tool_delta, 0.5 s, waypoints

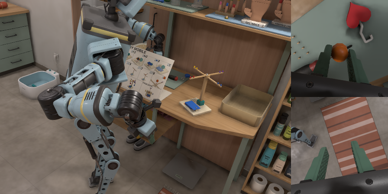R 56 614 711, 32 89 34, 73 -1 -68, 42. L 151 806 1778, 0 100 1, -15 -1 99, 29. Base. Camera 900, 4 53 85, 100 -8 0

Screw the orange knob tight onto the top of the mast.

R500500500 L480532480500500500471 B500500500
